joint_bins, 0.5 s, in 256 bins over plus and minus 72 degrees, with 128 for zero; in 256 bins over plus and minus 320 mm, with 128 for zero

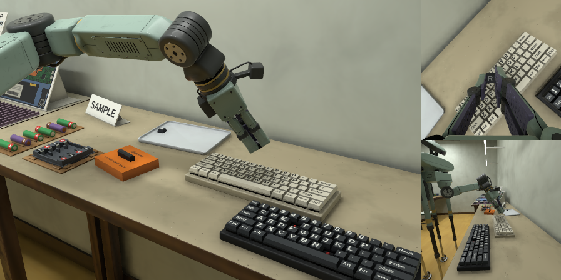R joints -46 98 81 119 109 77 -43, 762 -140 107, 55 -14 -82, -51 -84 -20, 14. Torso joints 605. Base. Camera 190 -694 436, 59 71 -39, 77 -64 -1

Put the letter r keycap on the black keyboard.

172 130 128 90 90 154 73 19 128 128 128 128
